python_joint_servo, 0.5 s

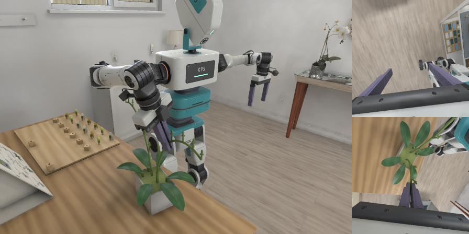R joints 122 69 -110 71 -63 100 170, 464 -451 312, 4 34 -94, -27 91 31, 6. L joints 126 93 -112 136 -81 101 -135, 279 359 218, 0 0 -100, 0 -100 0, 128. Torso joints 396. Base. Camera 961 -826 713, -70 57 -43, 62 78 2
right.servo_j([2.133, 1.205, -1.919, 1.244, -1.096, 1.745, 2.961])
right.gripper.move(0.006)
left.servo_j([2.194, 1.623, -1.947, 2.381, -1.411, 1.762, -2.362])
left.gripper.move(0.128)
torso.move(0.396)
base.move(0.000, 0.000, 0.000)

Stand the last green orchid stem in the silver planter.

right.servo_j([2.110, 1.221, -1.922, 1.267, -1.102, 1.714, 2.957])
right.gripper.move(0.000)
